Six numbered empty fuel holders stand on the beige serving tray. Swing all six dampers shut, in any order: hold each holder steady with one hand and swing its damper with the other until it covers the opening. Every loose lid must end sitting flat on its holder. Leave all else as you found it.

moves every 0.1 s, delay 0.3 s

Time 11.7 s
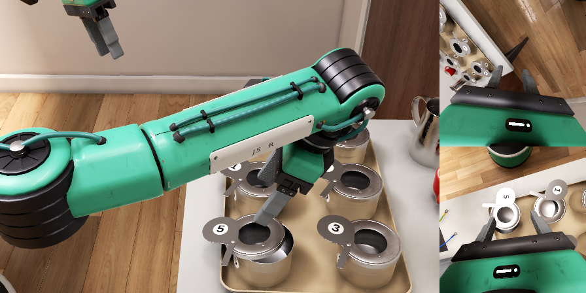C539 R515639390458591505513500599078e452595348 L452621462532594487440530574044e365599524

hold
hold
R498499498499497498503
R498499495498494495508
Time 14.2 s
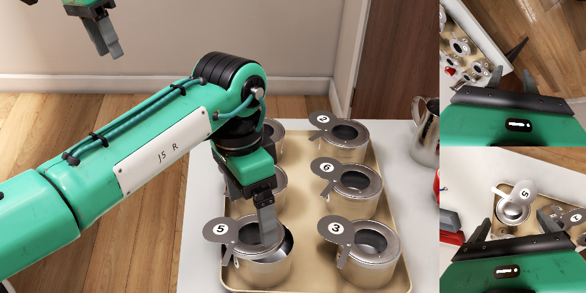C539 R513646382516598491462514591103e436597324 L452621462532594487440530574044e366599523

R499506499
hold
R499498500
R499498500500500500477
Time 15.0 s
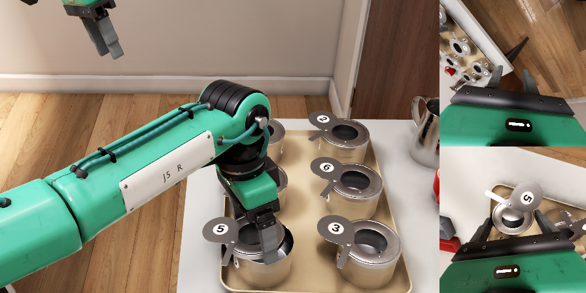C539 R514654382515598492463513592092e436597324 L453621462532594487440530574044e365599523

R499493500
R499487501501500499500
R499481502505500497500
R499478501510500495500
R500480499512500495500
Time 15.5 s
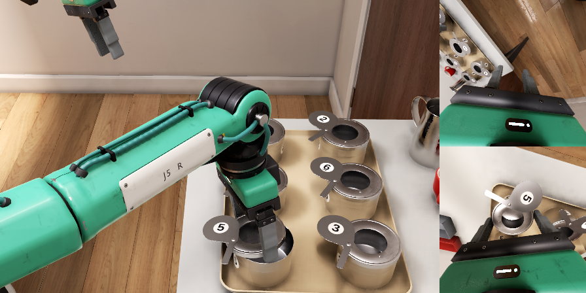C539 R514652382516598492463513592092e436597324 L453621462532594487440530574044e365599523

R500485495510500495500
R501493493506500497500 L499499500
R501499493503500499500
R500501496
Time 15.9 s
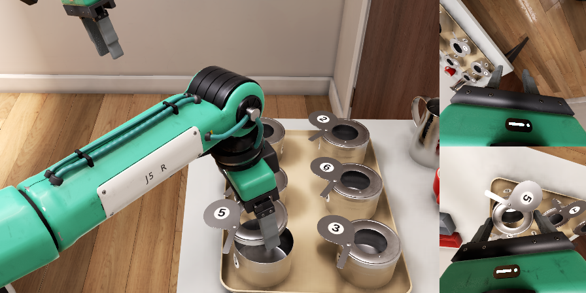C539 R514644382522597506463503593092e432597319 L452621462532594487440530574044e366599523

hold
R498498500
hold
hold
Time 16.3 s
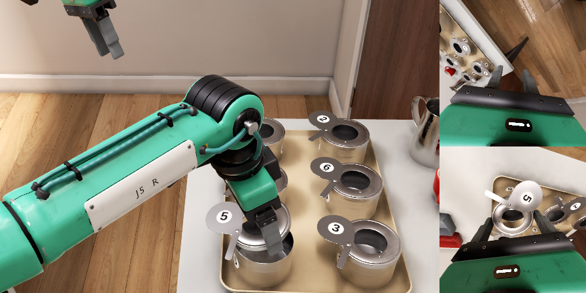C539 R515644379524597510463500593092e429597316 L453621462532594487440530574044e366599523

hold
R499504500
R499509501500501499500
R500511501
R499511500
R499509500
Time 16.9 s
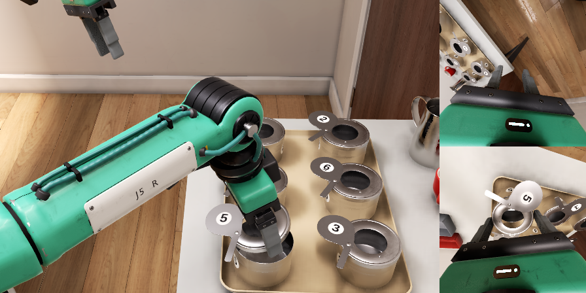C539 R515646379524597510464500593092e428597316 L453621462532594487440530574044e366599523

R499507500
hold
hold
R501498501
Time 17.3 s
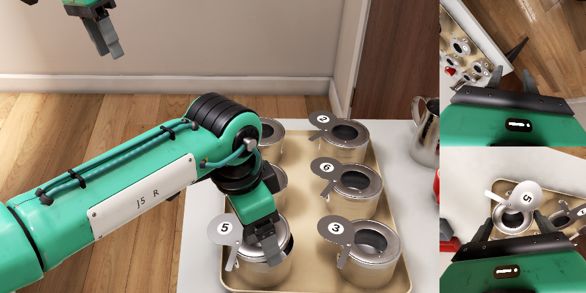C539 R515651380525596509464500593092e428597316 L453621462532594487440530574044e366599523

R503498502
R504498503
R504498503
R502498501
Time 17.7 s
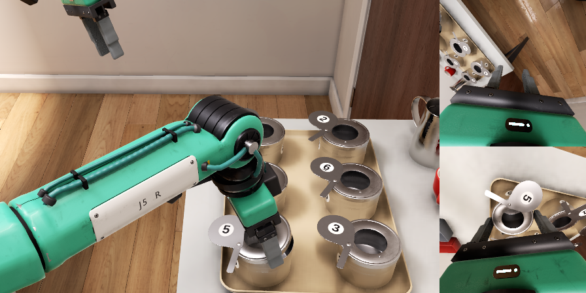C539 R516651380525596510464500593092e429597317 L453621462532594487440530574044e366599523

R500498500
R499499500499500501500
R499500500498500503500
R499502501498500506500
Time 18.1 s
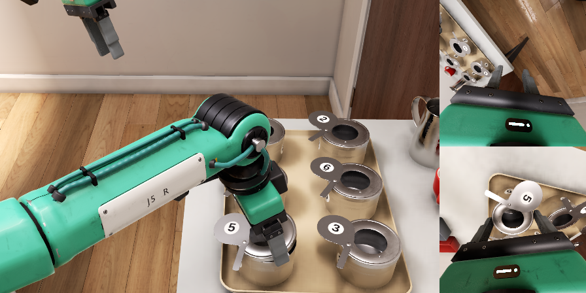C539 R518651381524597509464500593092e430597318 L453621462532594487440530574044e366599523

R499503500497500509500
R499503500496500510500
R499503501496500510500
R499502500497500508500
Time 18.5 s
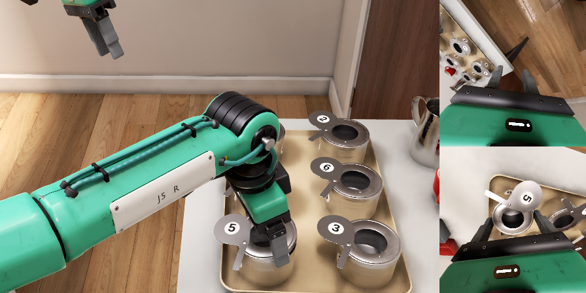C539 R518653381518598507464500593092e433597320 L453621462532594487440530574044e366599523

R498501500497500506500
R498500500498500505500
R499500500499500503500
R499499500499500501500
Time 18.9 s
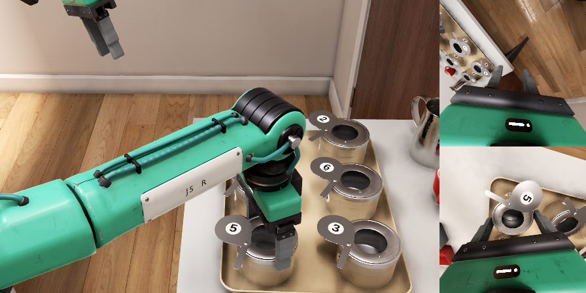C539 R518654381504600502464500593092e438598326 L453621462532594487440530574044e366599523

R498499500499500500513
R498498500500500500500
hold
hold
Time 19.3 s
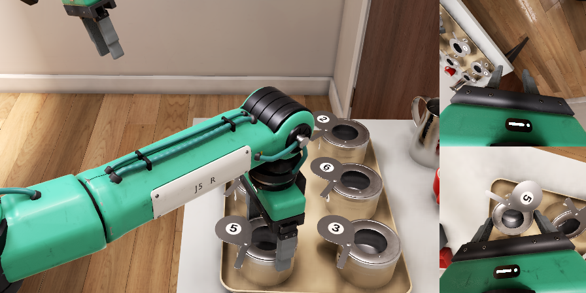C539 R518655381500600500464500593092e440598329 L453621462532594487440530574044e366599523

R499499500
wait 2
R499492500
R499484500500501500500
R499475499499504503500e506494508 Le502500498
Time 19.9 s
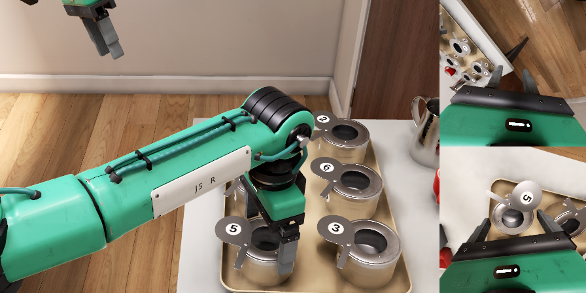C539 R518655381500600500464500593105e440598329 L453621462532594487440530574044e366599523

R500471499498507507500
R502481500497511512500
R503495500496515515500
R503500500496517516500
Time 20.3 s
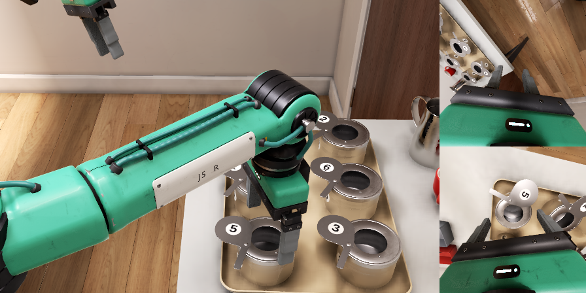C539 R519647380496600499468500595105e441597330 L453620462532594487440530574044e366599523

R502500500498516516500
R501499500499514514500
R501499500500511511500e513498528 Le501500499
R500499500500507507500
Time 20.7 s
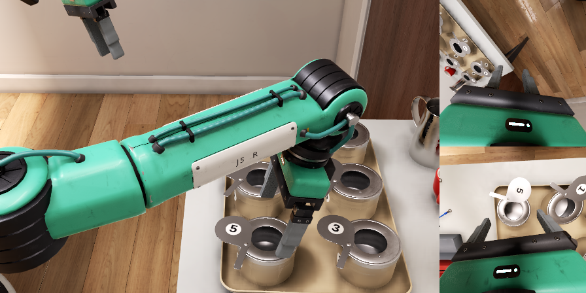C539 R520645380473596498491500600105e449596341 L453621462532594487440530574044e366599523

R500497500500504504500
R499498501500502502500
R498499501
hold
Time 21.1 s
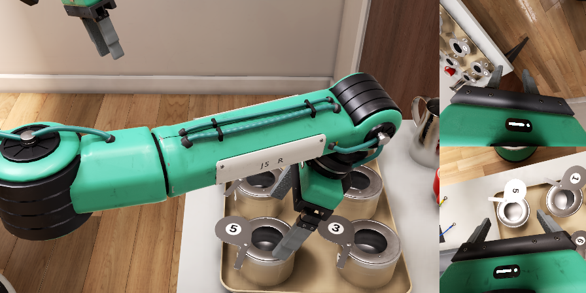C539 R521645380459591503506500600105e454595351 L453621462532594487440530574044e365599523

hold
hold
R498508499
R497519499
R498529499
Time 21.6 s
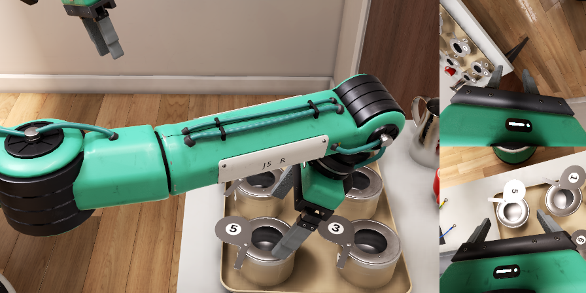C539 R521645381458591503507500600105e454595353 L453621462532594487440530574044e365599523

R498534500
R498528501
R498517500
R498506500
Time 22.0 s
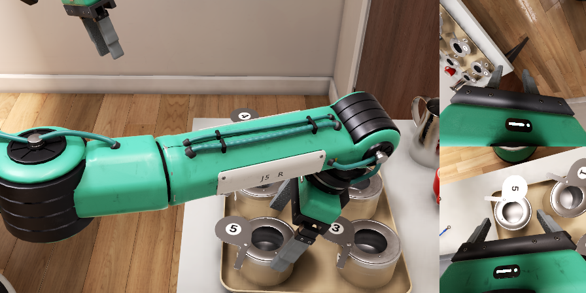C539 R521653380458591503507500600105e454598352 L453621462532594487440530574044e366599523

hold
hold
R499498500499500500474
hold
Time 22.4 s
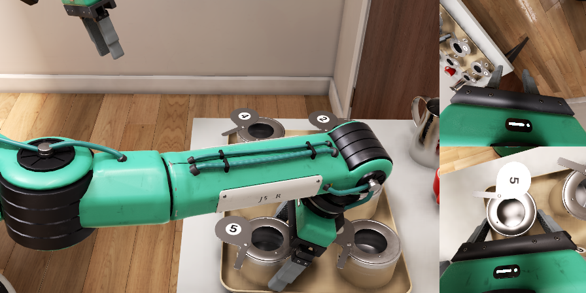C539 R521662380458591503507500600105e454601353 L453621462532594487440530574044e366599523

R498499500
hold
hold
hold
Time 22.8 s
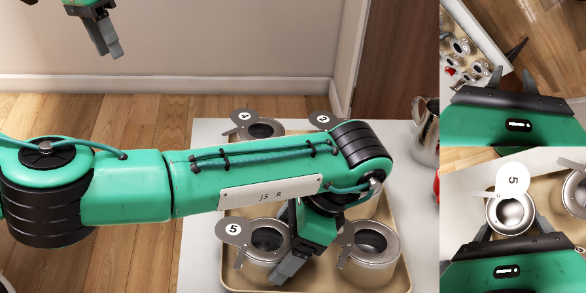C539 R521662380458591502507501600086e455601353 L453621462532594487440530574044e366599523

R498491500500500500490
R498481500
R498467500
R497457502
R492455512500502500500e500486501
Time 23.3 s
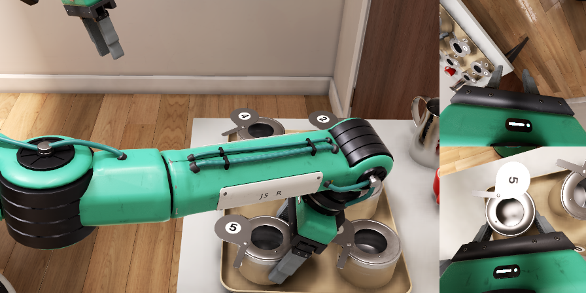C539 R521660380458591502507501600086e454601353 L453621462532594487440530574044e366599523

R485462524500504500500e499489498
R477477537501507500500e499495495
R472492547501509501500e497499495
R471498551501510501500e499502498
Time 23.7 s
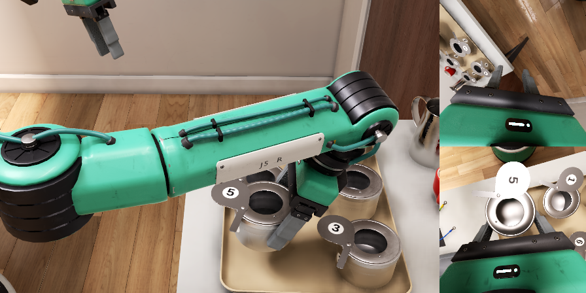C539 R519643384459591503509501600086e454596351 L453620462532594487440530574044e365599524

R470498552500510501500e501504502
R470499551500510501500e502502505
R470499551501510500500e503501506
R470499552501511500500e504502508
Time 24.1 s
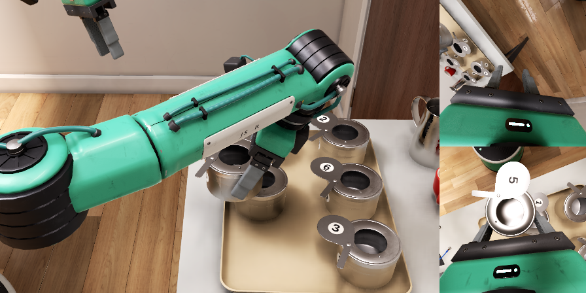C539 R508640404459591509522501598086e452595348 L453621462532594487440530574044e365599523

R471498552501511501500e505501512
R471499552501510501500e506501514
R471499551501510500500e507500517
R470499551501510500500
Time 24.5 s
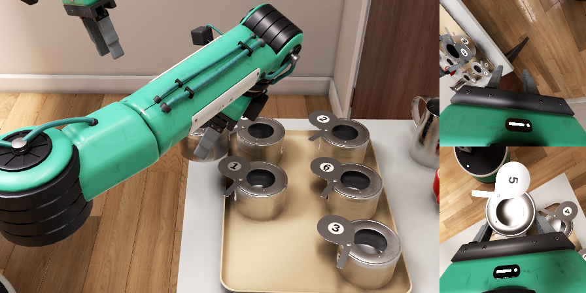C539 R495640427461591515537501593086e453595349 L453621462532594487440530574044e366599523

R471498549501510500500
R476499543501508501500
R480499535501507501500
R486499525500505500500
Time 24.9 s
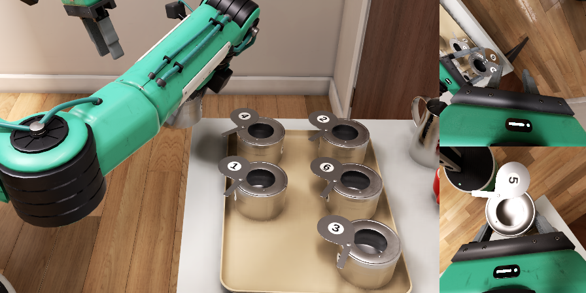C539 R483640449464591521551500586086e455595355 L453621462532594487440530574044e366599523

R490499516500503500500
R494498508
hold
hold
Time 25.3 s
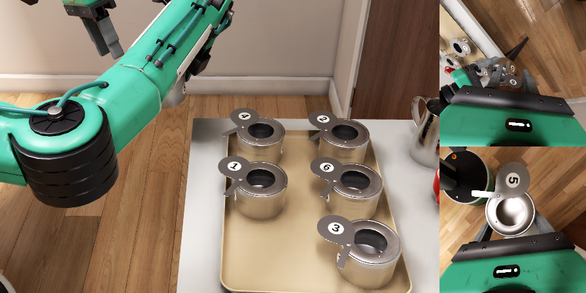C539 R476640462466591524558501581086e458595363 L453621462532594487440530574044e366599523

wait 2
L501504499500500500478
L504511497
L506517496
L507520496
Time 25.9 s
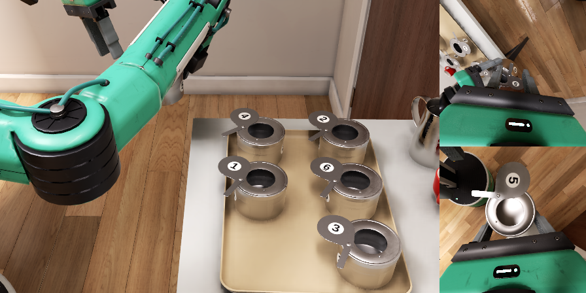C539 R475640463466591525559500581086e458595364 L453621462532594487440530574044e366599523

L505517498
L502511498500500499490
L500504499
L499500500501501500500
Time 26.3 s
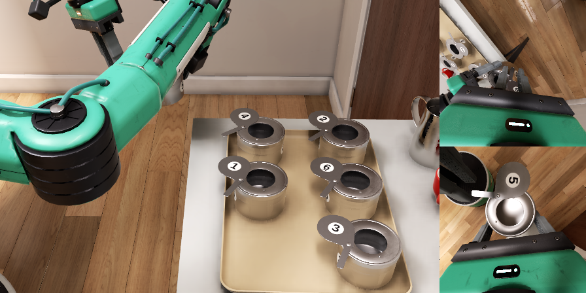C539 R475640463466591525559500581086e458595364 L456628460532594487440530574022e367603521

L498499501502506500500
L497500503504512499500
L495500506506519497500
L495499507508525496500
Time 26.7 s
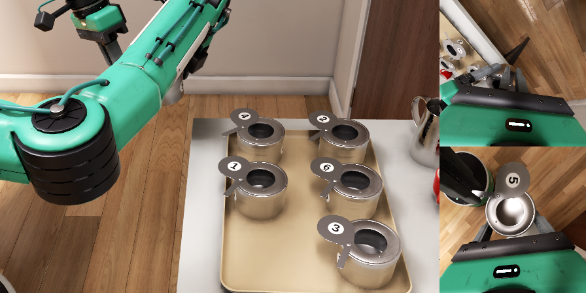C539 R475640463466591525559500581086e458595364 L457631460532594488441530575012e367604520

L495499507510528496500
L496499508510528496500
L496499509509528497500e497494507
L497499510509528497500e497492507
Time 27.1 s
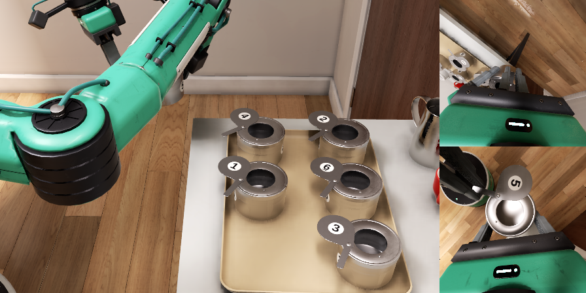C539 R475640463466591525559500581086e458595364 L456631462532594487465524591012e366604523

L498499510509528496500
L499499510510528496500
L500499510510529496500
L502499510509529496500
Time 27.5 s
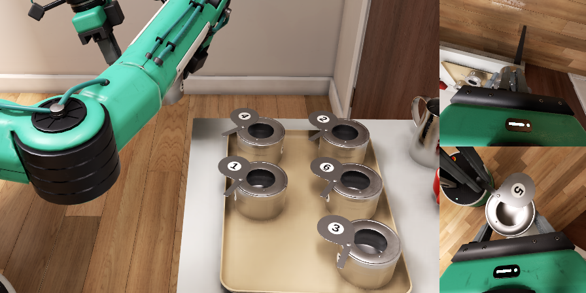C539 R475640463466591525559500581086e458595364 L455632466531594487508511599012e364601526

L503499510509528496500
L503498509510528496500
L504498508510528496500
L505498508509528496500
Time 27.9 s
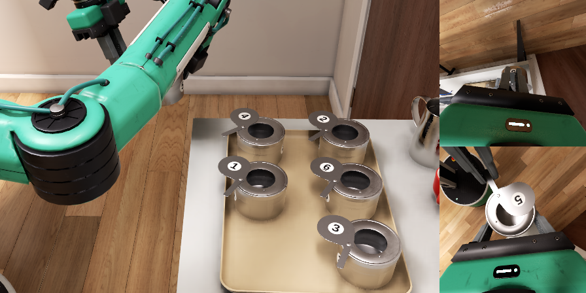C539 R475640463466591525559500581086e458595364 L455632470532594487550495587013e363600529

L506498507509527497500
L506498506509525497500e503493495
L504498503506519497500
L502498502503511498500
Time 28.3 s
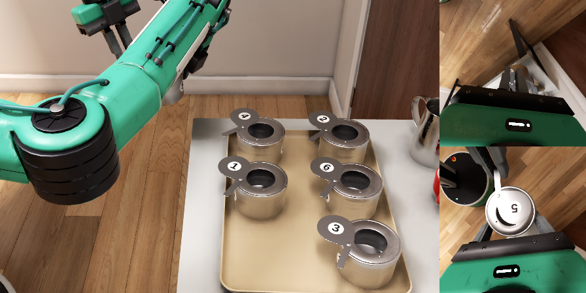C539 R475640463466591525559500581086e458595364 L458631474532594487580480556013e363599529

L500499502502505499500
hold
hold
hold
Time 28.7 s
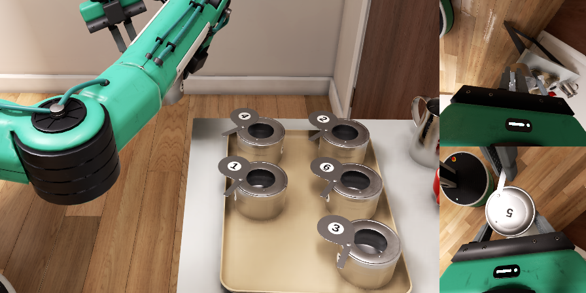C539 R475640463466591525559500581086e458595364 L461631476531594487592473529013e363597528

L498498500500500499507
hold
L499499500500500500500
hold
L497494500
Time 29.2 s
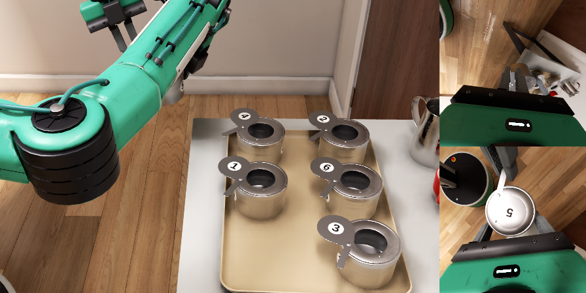C539 R475640463466591525559500580086e458595364 L461631476532594488592472527014e363597528

L494486502
L490477503500497501500
L487470502499491502500
R501498496 L488475498498483504505
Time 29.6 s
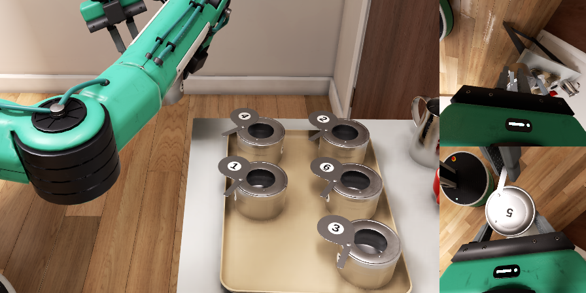C539 R475640463466591525559500581086e458595364 L461631476532594488592473527020e363597528

R505499489500498500500 L492488495497476507500
R512499477501495500500 L495497492496471508500e507491484
R519498463500493500500e495499485 L496499492496469508500
R524497453500491500500e493496481 L495499492495470507505
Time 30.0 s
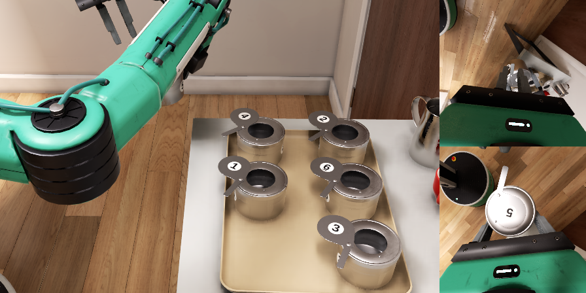C539 R475640463466591524559500581086e458595363 L456620477530595490588476541025e362591529

R525497450500490500500 L494499491493470506500
R526499449499490500500 L495499491492470505503
R528499448499490499500 L496499492492470504500
R528498447500490499500 L496499491492470504503
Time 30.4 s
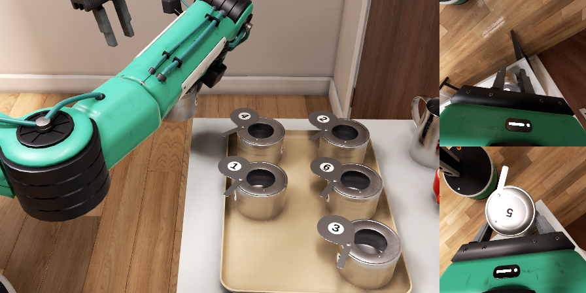C539 R484640448463590522550500586086e456595356 L455620473522598496563490577030e365588523

R527498448500489500500 L496499490492470503500
R527498447499489500500 L497499490491470501503
R528498448499490499500e500497500 L497499491491470500500e499506502
R528498448499490499500e502496503 L497499492491470499503e499504503
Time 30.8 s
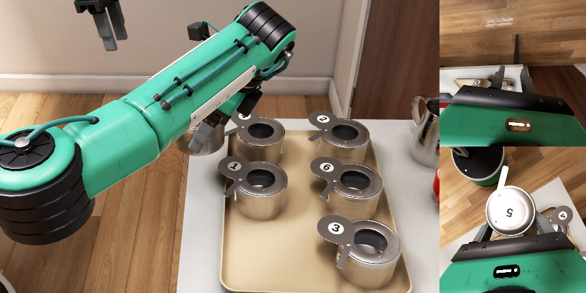C539 R496640425461591516536500593086e453596349 L454620469517598492522504597036e367589520

R527498447499489500500e504497508 L498498491491470498500e499504503
R526502449499490500500 L498498492492473497500
R525508454499491499500 L498499494494477497500
R519519465499493499500 L498499495495482497500
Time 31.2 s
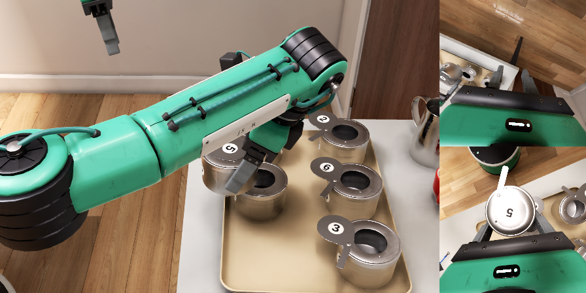C539 R509640402459591509521500598086e452595348 L453620465521597488476517596042e366592522

R509532482499496499500 L499498496496487498500
R502537494 L499499498498492499503
R499534499500499500500 L498499499
R499526501
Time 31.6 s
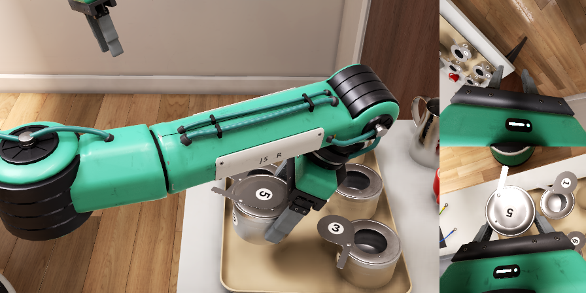C539 R520644382457590504508500600086e454596352 L453619462530595487446528579042e365594524

R499517501
R498508500
R498501500
R498499500500500499518
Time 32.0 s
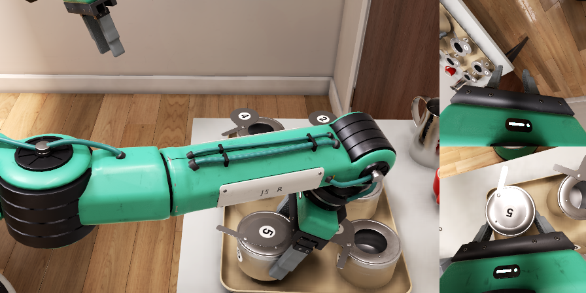C539 R521659380457590503506500600086e454601353 L453619461532594488440530574045e365594524

hold
L499499500
hold
hold
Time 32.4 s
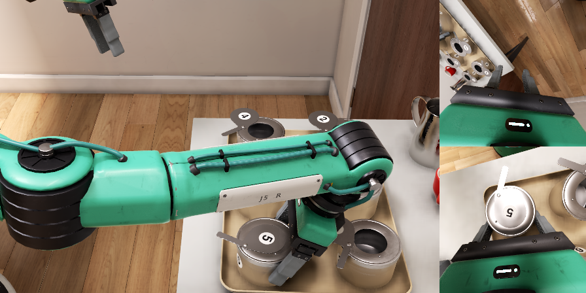C539 R521662380458591502506500600096e454602353 L453619462532594488440530575045e365594524

hold
R498490500
R498480500e503492503
R498465501e502488504
R498455506500502500500e502487506
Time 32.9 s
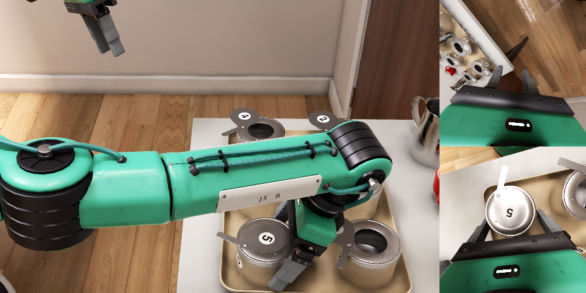C539 R521662380458591502506500600104e454602353 L453619462532594488440530575045e365594524

R498465525500509500500e505490512
R498481546500515501500
R499493557500518501500
R499499560500520500500
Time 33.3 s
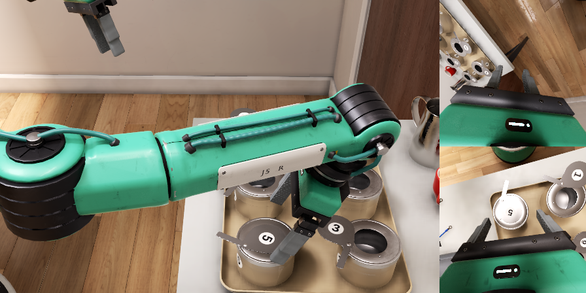C539 R521647383459591504509500600104e454597352 L453619461532594488440530575045e365594524

R498500560500521500500
R498500560501520500500
R499500560501520500500
R500500558500519500500e507500525
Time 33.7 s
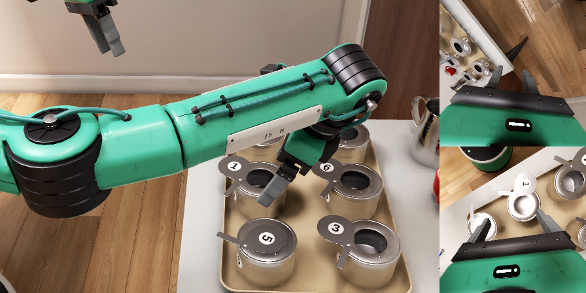C539 R521644407461591515537501593104e457596360 L453619462531594488440530575045e365594524

R500500550500517500500e505500523
R499499541501514499500e504502519
R499499527501510499500e504502514
R499499517501506500500e503501511
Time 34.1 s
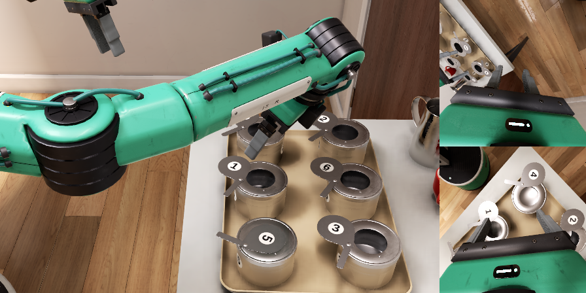C539 R522645433467591526562501578104e459597369 L453619462532594488440530575045e365594524

R498499508
hold
hold
hold
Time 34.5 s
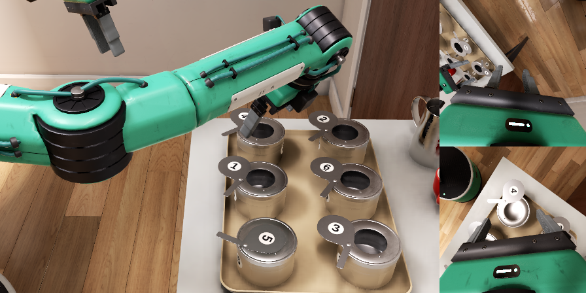C539 R522645444470591530572500569104e461597374 L453619462532594488440530575045e365594524

hold
R499508499
R499518499499501499500
R498529499
R498534499500500500500
